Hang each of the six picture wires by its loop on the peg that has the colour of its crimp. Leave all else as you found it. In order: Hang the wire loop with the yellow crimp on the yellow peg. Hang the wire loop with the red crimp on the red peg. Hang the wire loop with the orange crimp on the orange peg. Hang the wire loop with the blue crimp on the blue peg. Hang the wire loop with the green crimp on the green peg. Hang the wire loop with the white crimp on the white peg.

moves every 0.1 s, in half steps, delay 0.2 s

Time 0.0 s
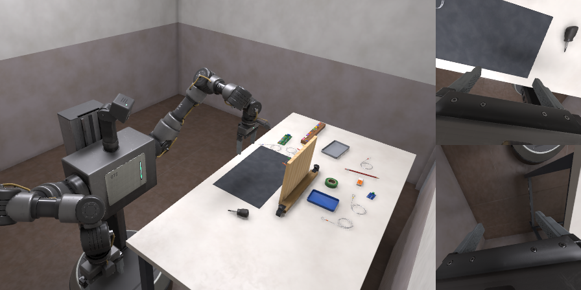C533 R426739408500600500558500581110e365662412 L545712574500600500442500419110e496647613

hold
R500498500 L500498500
R500492500e500492500 L500492500e500492500
R500484500e500484500 L500484500e500484500
R500474500e500474500 L498474500e500474502
R500468500e500468500 L498468500e500468502
R500460500e500460500 L500460500e500460500
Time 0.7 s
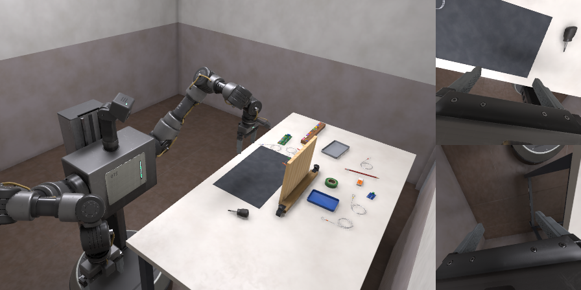C533 R427737408500600500558500581110e365660412 L545710573500600500442500419110e496644613

R500452500e500454502 L500452500e498454498
R500444500e498450504 L500444500e496450494
R498446500e498452502 L500446500e496452496
R498450500e500454502 L500450502e498452496
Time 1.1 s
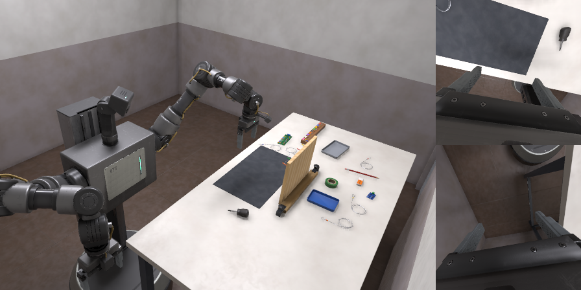C533 R427729408500600500558500581110e365653412 L545703573500600500442500419110e496638613

R500456500e500456500 L500456502e500456500
R502456500e500454500 L500456500e500456500
R500456502e500456500 L500456500e500456500
R500458502e500456500 L500458500e500456500
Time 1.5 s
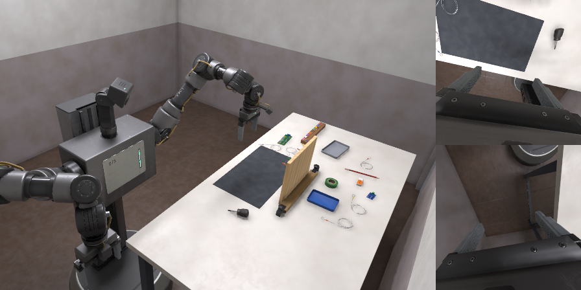C533 R426719408500600500558500581110e364644412 L545692574500600500442500419110e495628612

R500456500e500456500 L500456500e500456500
R500458500e500456500 L500456500e502456502
R500454500e500454500 L500454500e500454500
R500456500e500456500 L500456500e500456500
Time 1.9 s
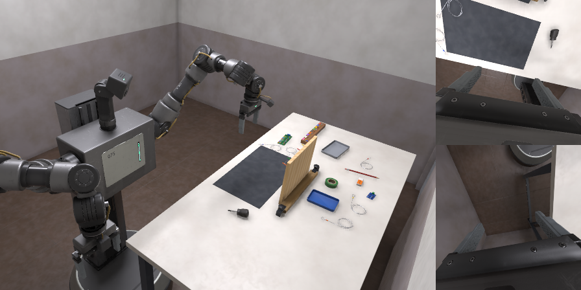C533 R426711408500600500558500581110e364635412 L545684574500600500442500419110e495619612

R500456500e500458500 L500456500e500456500
R500456500e500458498 L500456500e502458502
R500454500e500454500 L500454500e500454500
R500454500e500454500 L500456500e500454500
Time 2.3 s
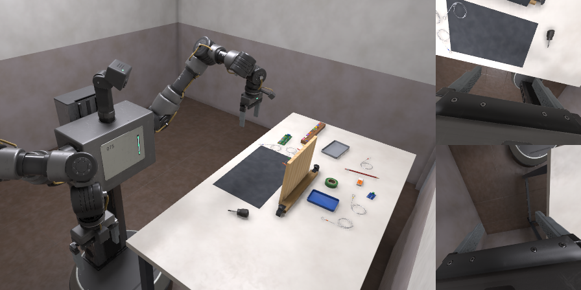C533 R427701408500600500558500581110e365624412 L545674573500600500442500419110e495608612

R498456500e500454500 L500456500e500454502
R498456500e500456500 L500456500e500456502
R500456500e500454500 L500454500e500456500
R500454500e500454500 L500454500e500454500
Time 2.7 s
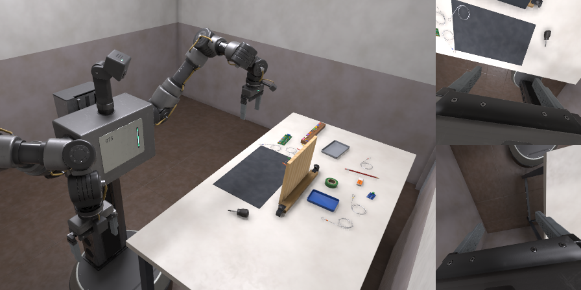C533 R426693408500600500558500581110e364617412 L545666573500600500442500419110e495602612

R500452500e500454500 L500454500e500454500
R500452500e500454500 L500452500e500454500
R500454500e500454500 L498452502e500454500
R500456500e500456500 L500456500e500454502
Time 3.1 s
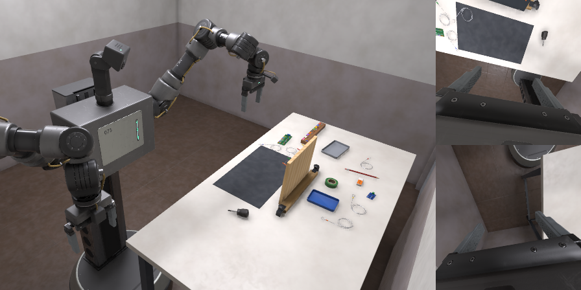C533 R426683408500600500558500581110e364608412 L545657573500600500442500419110e495592612

R500454500e500454500 L500454500e500454500
R500454500e500454500 L500454500e500454500
R500452500e500452500 L500452500e498452500
R500454500e500454500 L500454500e500454500
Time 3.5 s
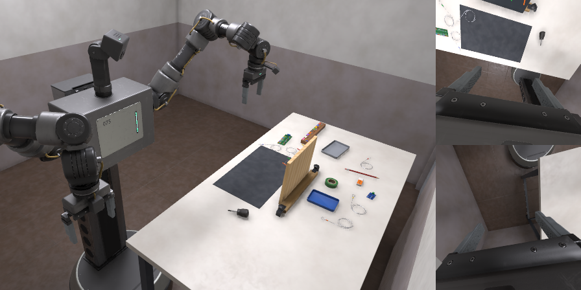C533 R426673408500600500558500581110e364596412 L545646574500600500442500419110e495581612

R500454500e500454500 L500454500e500454500
R500456500e500456500 L500456500e500456502
R500460500e500458498 L500460500e502458504
R500466502e500462496 L500466500e504462508
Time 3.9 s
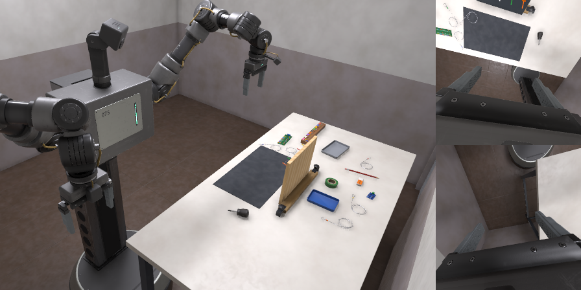C533 R426665408500600500558500581110e364589412 L545638573500600500442500419110e495574612

R500474502e500470496 L500476502e504470508
R500484500e500482498 L500484500e502480504
L498492500
hold
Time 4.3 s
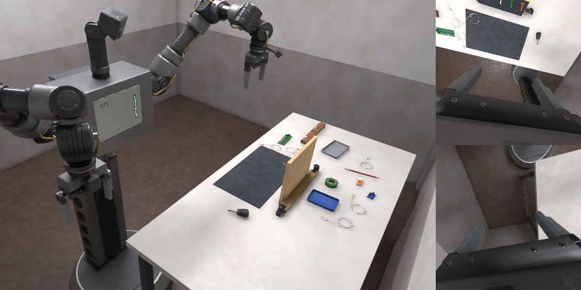C533 R427658408500600500558500581110e365582412 L545631574500600500442500419110e496566613

R498498500
hold
hold
hold
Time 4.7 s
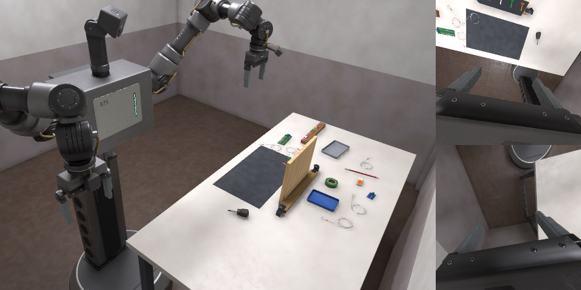C533 R427657408500600500558500581110e365581411 L545631573500600500442500419110e496565613

L497506516498502498460e491500520
L492516534496504496460e480500547
L481528563494506494460e466506584
L474536585492510492460e461520612
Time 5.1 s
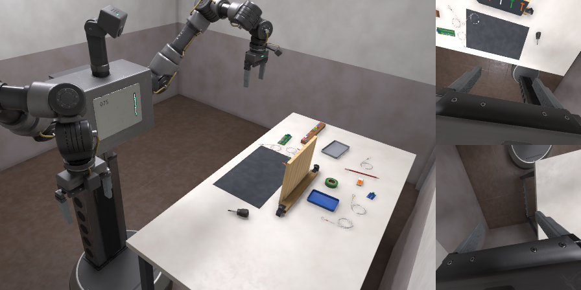C533 R426657408500600500558500581110e364581412 L545631574500600500442500419110e496565614

L474546587490512490460e459532618
R500498502 L479550573490512490460e463540606
L484542549492508492460e476538579
L489530531496504494469e485532555
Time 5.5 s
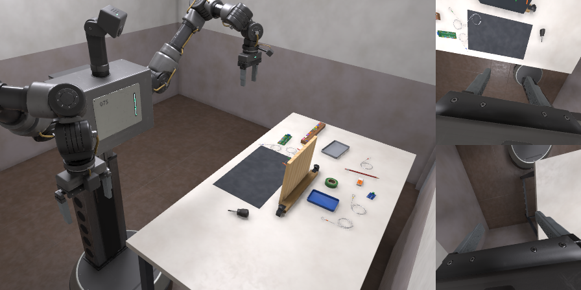C533 R426657408500600500558500581110e364581411 L541638589505600494437499423067e488569634

L495516516498502496500
L496508510
hold
hold
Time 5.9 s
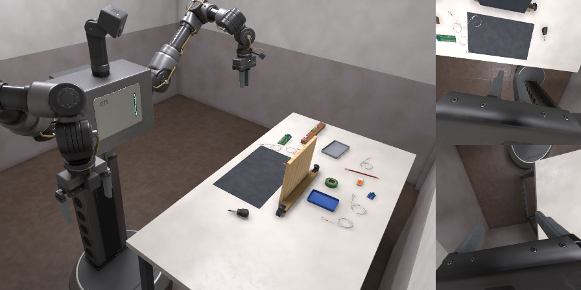C533 R426657408500600500558500581110e364581412 L538645596510599489433498426022e484576647

hold
hold
hold
B500500502
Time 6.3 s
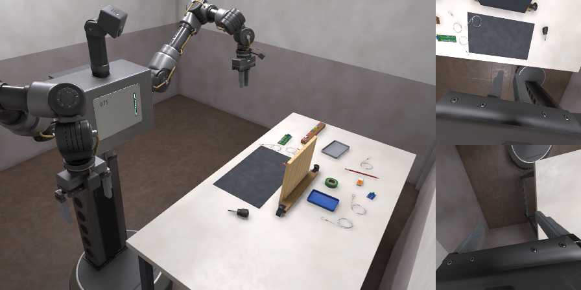C533 R426657408500600500558500581110e364581412 L538645597510599489433498426022e484576647

B500500507
B500500515
B500500524
R502498502 L500500504 B500500532
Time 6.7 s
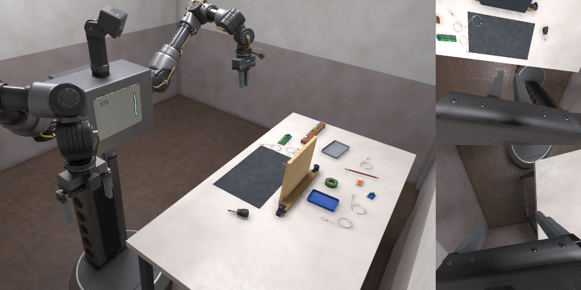C533 R427657408500600500558500582110e365581411 L538645598510599489434498425022e484576648

B500500539
R502500502 B500500546
R502500502 L498500502 B500500553
B500500560
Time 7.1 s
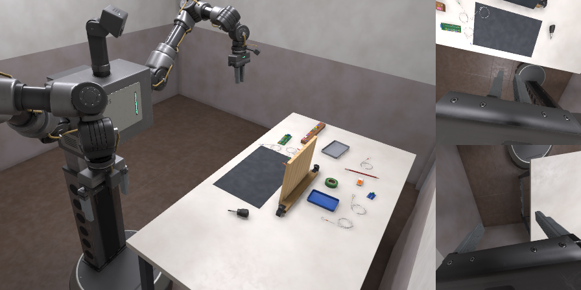C533 R440657412500600500550500586110e378581410 L533645611510599490441498420022e475576656

B500500564
B500500569
B500500574
B500500579
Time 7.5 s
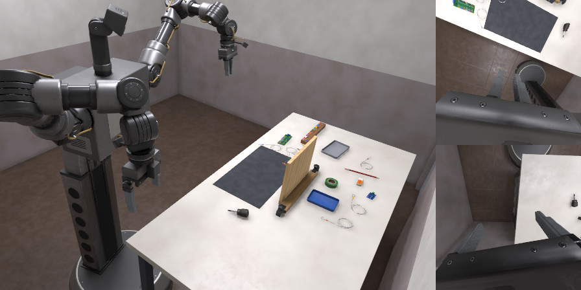C533 R463657423500600500535500594110e402581410 L520645635512599492455498411022e455576669

R500500502 L498500502 B500500582
B500500583
B500500584
B500500584
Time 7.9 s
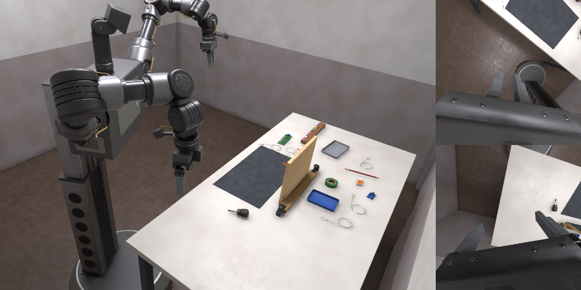C533 R493657447500600500509500600110e442581420 L493645666514599495480498402022e417576683

B500500584
B500500584
B500500583
B500500580
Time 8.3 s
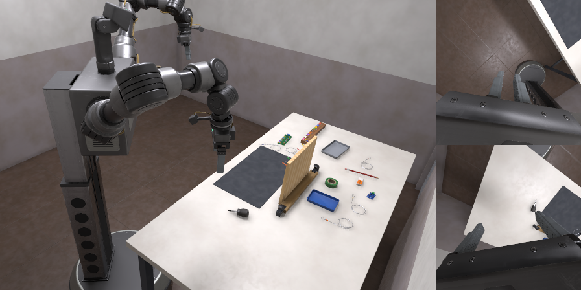C533 R513657472500600500487500599110e465581432 L465645686514599498502498400022e392576686

B500500576
B500500572
B500500568
B500500562
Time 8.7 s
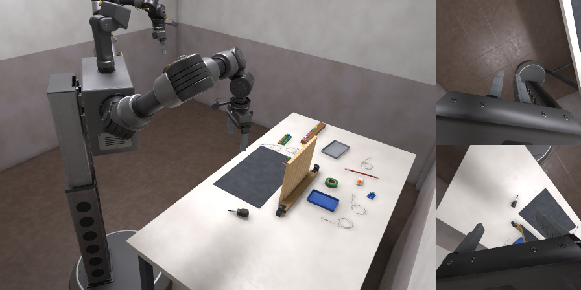C533 R527657503500600500464500593110e490581453 L431645700514599502525498403022e359576683

R500500498 L502498498 B500500556
B500500549
R500500496 B500500543
B500500535
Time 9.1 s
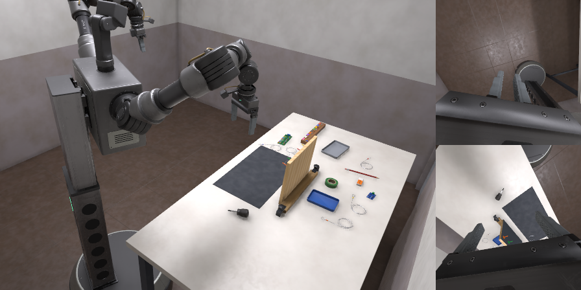C533 R533657530500600500448500585110e506581474 L402645705514599504543498410022e335576675

L502500498 B500500528
B500500520
L502500500 B500500512
R502500498 L504500500 B502500506
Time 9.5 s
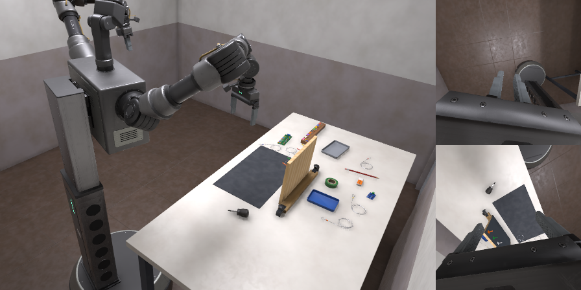C533 R535657545500600500438500579110e514581487 L385645706513599506553498415022e322576668

B509500511
R502500498 B522500524
R504502506 L502502504 B537501541
L503506512 B549502554
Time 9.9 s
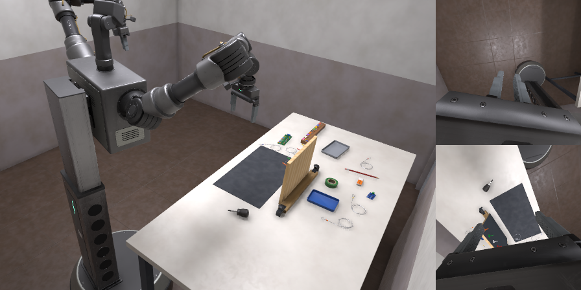C533 R536657552500600500435500576110e520581496 L380645706513599507556498417022e319576667

R507504518 B556503564
L500504510 B561504568
B563504570
B560504566
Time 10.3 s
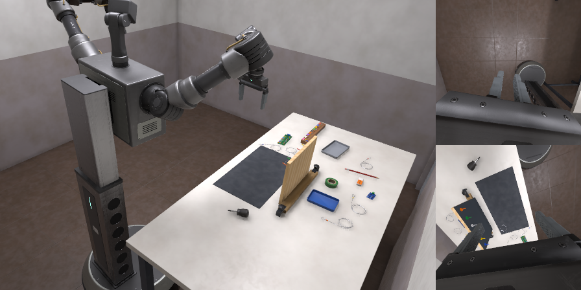C533 R550658592500600500424500564110e544581537 L370645718511599509569498428022e315576668

B553503559
B543502547
R498498494 B532501534
L500496492 B518501520
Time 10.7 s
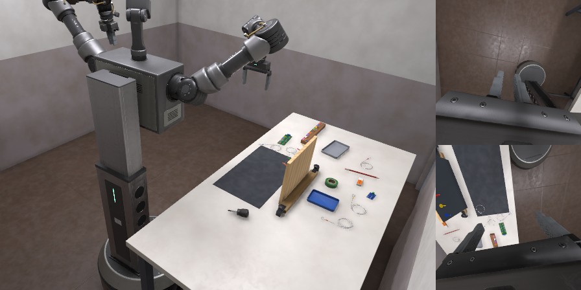C533 R556657639500600500413500549110e560581580 L356645729510599510581498442022e311576669

R497496488 B507501504
R499496486 L500496490 B507500492
B513500483
B522500474
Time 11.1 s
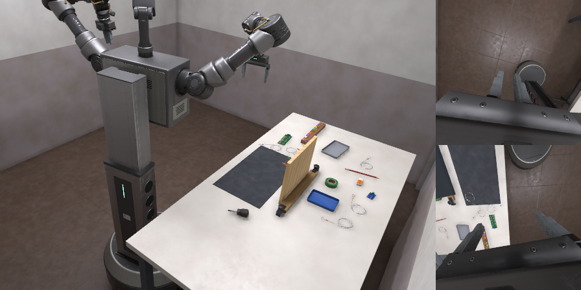C533 R556657651500600500411500545110e563581589 L352645732509599511584498446022e312576672

R507506512 L509504514 B530500465
R506506510 B538499456
L506500504 B545498449
L506498498 B550498443
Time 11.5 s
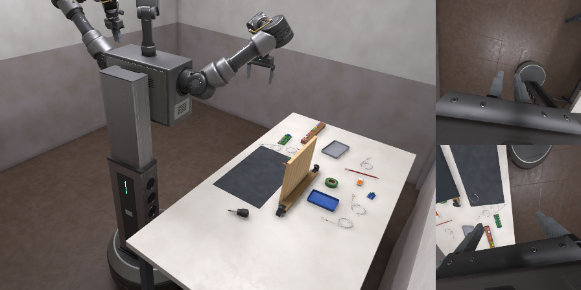C533 R564657648500600500414500551110e566581587 L365645743510599511580498440022e321576685

R504500496 B555497438
R502500498 L504500500500502500500 B561496431
B565496427
B569495424
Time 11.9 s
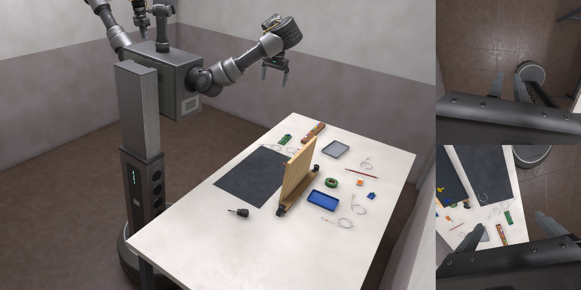C533 R582657642500600500423500564110e574581581 L402645768512599509569498428022e349576719

B572495420
R504502496 B573495419
B573494419
B573494418
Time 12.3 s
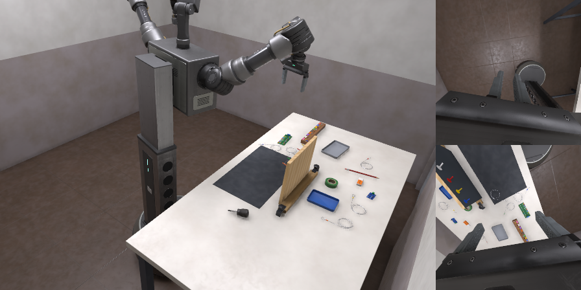C533 R605657631500600500439500580110e584581572 L458645793514599505551498414022e394576756

B571495423
B571495424
B566495427
B564495429
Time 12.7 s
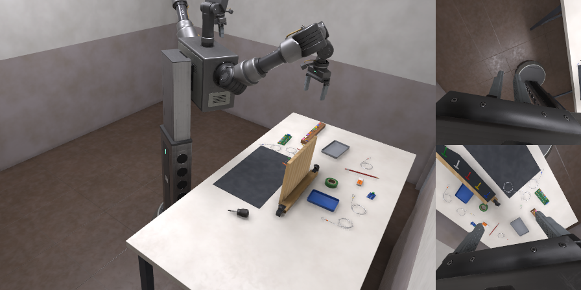C533 R626657612500600500460500592110e592581560 L522645805514599502529498404022e452576784

B558496438
B553497444
B547497449
B541497455
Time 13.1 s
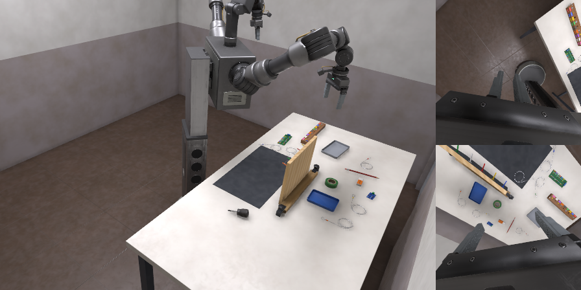C533 R641657591500600500480500598110e596581548 L580645802514599499508498400022e506576797

R496498502 L494498500 B534498464
R498498500 B526498474
L494498502 B518499482
R494496502 B511499489
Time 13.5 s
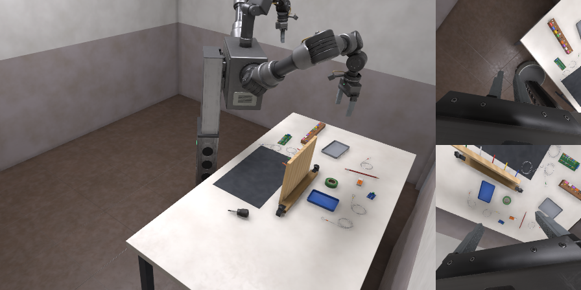C533 R648657576500600500494500600110e597581540 L617645794514599497494498400022e543576799

L490498502500498498500
hold
hold
L500500500
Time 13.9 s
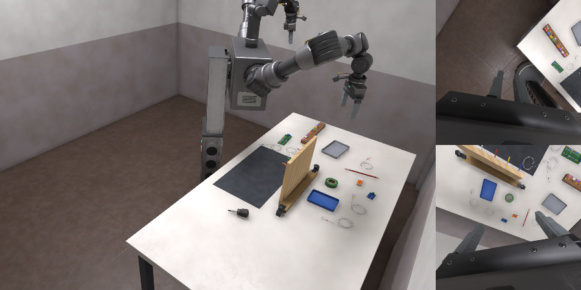C533 R651657573500600500497500600110e599581539 L626645791514599497491498400022e553576799

hold
hold
hold
hold
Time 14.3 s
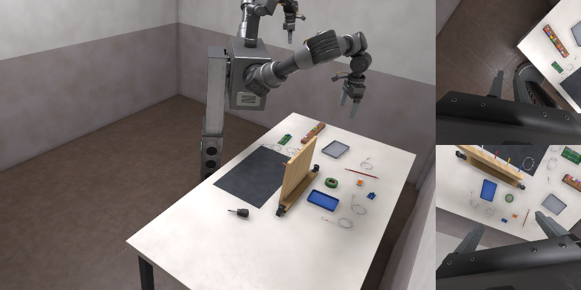C533 R650657573500600500498500600110e598581538 L626645791515599497492498400022e552576799

B500500500
R500500498
R502498490500500498500
R501496480500500496500
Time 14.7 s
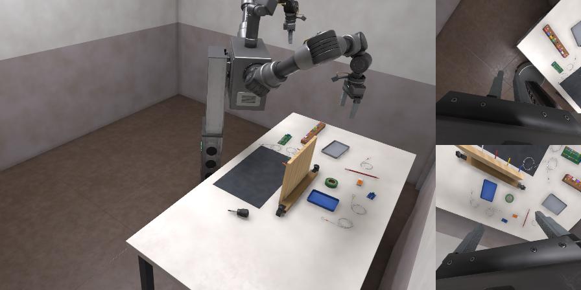C533 R650657573500600500498500600110e598581538 L626645791515599497491498400022e553576799

R501492468500498492500
R498490458500498490500e465500478
R498488446501498488500e455500474
R497488436501498486500e446504468
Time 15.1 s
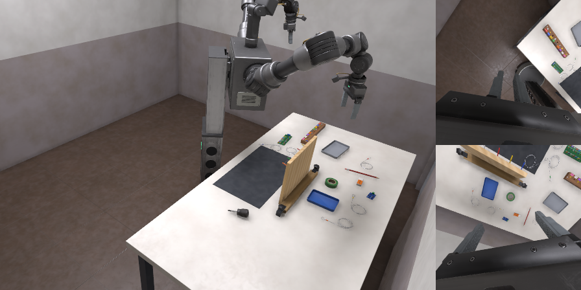C533 R650656569503600500497500600110e596581536 L626645791515599497491498400022e553576799

R495490428501496484500e440512461
R490494422499496484500e436518457
R488498418499494482500e432526455
R486504417499492482500e428534453
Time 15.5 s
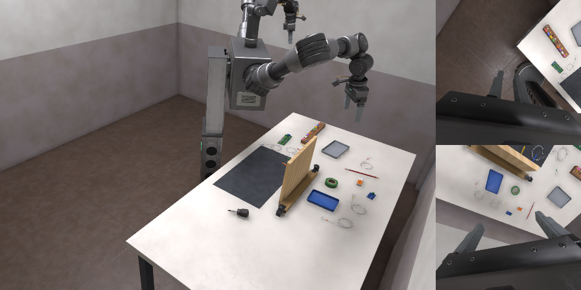C533 R650654557512599501495499600110e585582530 L626645791515599497491498400022e553576799

R484510417501490480500e428544451
R482520421501490480500e428556449
R485532429501486480500e434566453
R489542438499484480500e444576457
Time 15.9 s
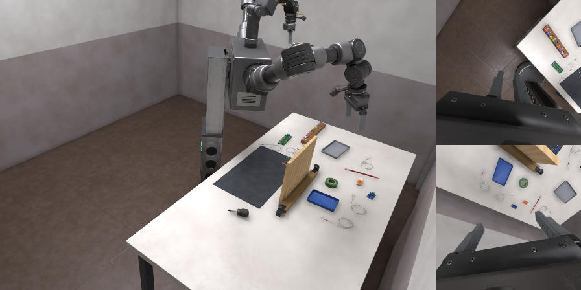C533 R647655541525597503490500599110e571589520 L626645791515599497491498400022e553576799

R496550450499480480500e454586458
R502558464499476482500e466590462
R513566479499472482500e478596467
R524568497497470480500e493596474
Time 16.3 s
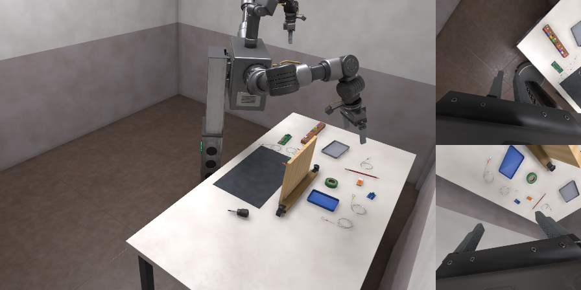C533 R645662528537592507479501598110e559604511 L626645791515599497491498400022e553576799

R535568516495468480500e507598480
R542564532493464480500e521596485
R550560546489460482500e538590492
R557552557487458483500e548582498
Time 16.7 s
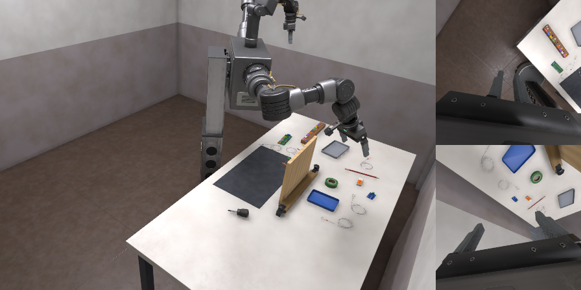C533 R649676526547587515459506591110e557624505 L626645791515599497491498400022e553576799

R557550567485456483500e558570503 Le498500500
R559538573483454483500e564556507
R560528577479452483500e569542513
R556522580477454483500e571536517
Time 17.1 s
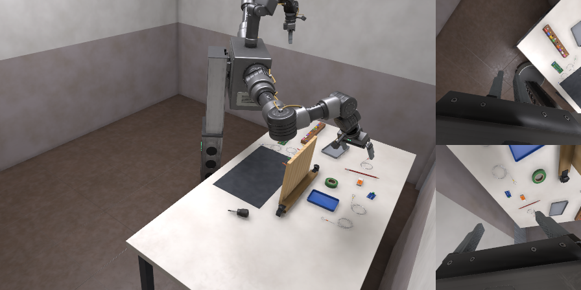C533 R660687537552582523436519575110e567641504 L626645791515599497491498400022e553576799

R552514578477456485500e569524519
R546508576477456485500e567518521
R543502568475460485500e567504523
R537500560475464485500e557502521
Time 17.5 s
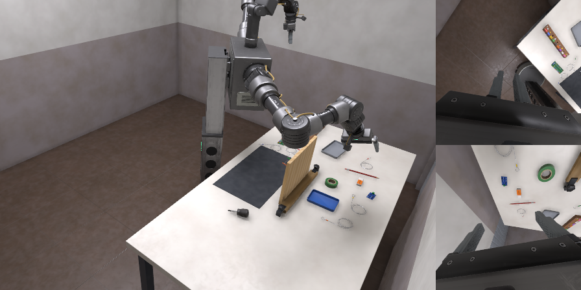C533 R671692553553580528420536547110e581648508 L626645791515599497491498400022e553576799

R533494555477466487500e553496522
R526494547481470489500e545494520
R524492539484476491500e537490516
R519494529486482493500e529488513
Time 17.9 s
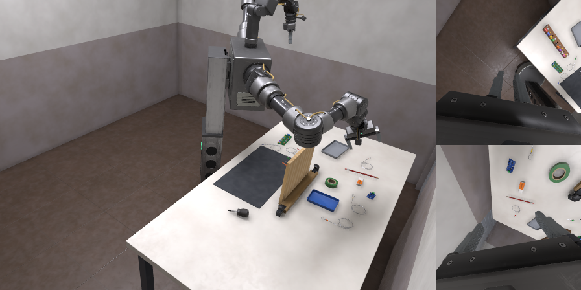C533 R679692567553580529415551514110e595648513 L626645791515599497491498400022e553576799

R513494521488486493500e523490511
R507496514492492496500e512494505
R502498508496496498500
hold
